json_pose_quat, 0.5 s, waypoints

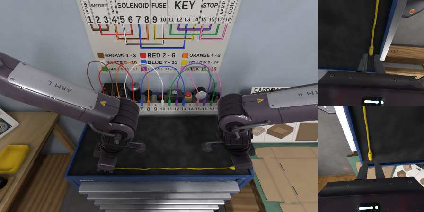R 378 -282 45, 0 -38 -93, 100 1 0, 18. L 375 190 45, 0 37 -93, -100 0 0, 18. Base. Head 0 46. Camera 137 -1 585, 70 0 -72, 0 -100 0
{"right": {"position": [0.378, -0.282, 0.045], "rotation": [0.136, 0.691, 0.696, -0.136], "gripper": 0.018}, "left": {"position": [0.375, 0.190, 0.045], "rotation": [0.136, -0.693, 0.695, 0.134], "gripper": 0.018}, "base": [0.000, 0.000, 0.000], "head": [0.002, 0.797]}

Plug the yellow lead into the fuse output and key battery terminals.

{"right": {"position": [0.377, -0.279, 0.013], "rotation": [0.135, 0.694, 0.694, -0.137]}, "left": {"position": [0.375, 0.190, 0.014], "rotation": [0.134, -0.698, 0.690, 0.136]}}
